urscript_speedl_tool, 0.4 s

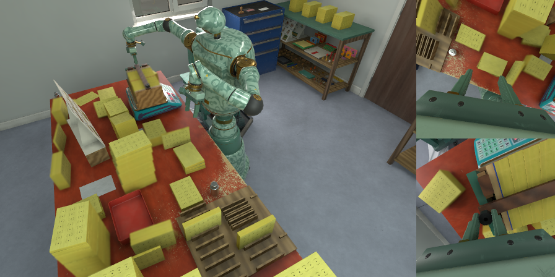R -585 859 1813, 0 100 0, 27 0 -96, 27. L -113 746 998, -20 97 -15, -61 0 80, 58. Base. Camera 1156, -3 68 73, 100 4 0

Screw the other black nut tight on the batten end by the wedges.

speedl(in_tool([0.000, 0.000, 0.006, 0.00, 0.00, 0.00]), a=5) # right
rq_move(255) # right
speedl(in_tool([0.000, 0.000, 0.000, 0.00, 0.00, 0.00]), a=5) # left
rq_move(120) # left
set_base([0.000, 0.000, 0.000])
